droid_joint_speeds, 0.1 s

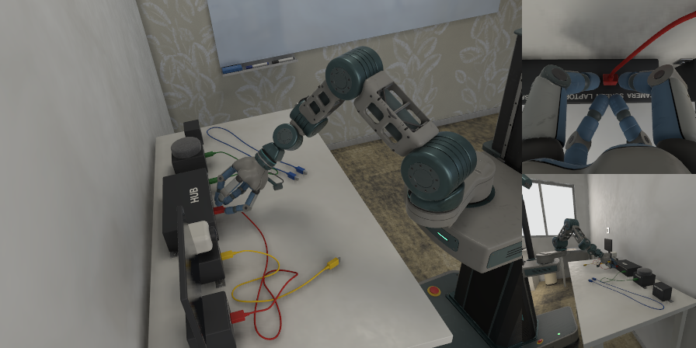R joints -29 95 46 100 -45 1 -91, 621 -274 68, 80 -7 -59, 48 66 58, 24, tips 0 -30 157, 31 0 157, 0 13 158, -13 0 158. Torso joints 574. Base. Camera 705 646 778, -18 -80 -57, -94 31 -13

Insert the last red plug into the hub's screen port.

[0.00, 0.00, 0.00, 0.00, 0.00, 0.00, 0.00, 0.82, 0.000, 0.000, 0.000, 0.000, 0.000, 0.000, 0.000, 0.000, 0.000, 0.000, 0.000, 0.000, 0.000, 0.000, 0.000, 0.00]
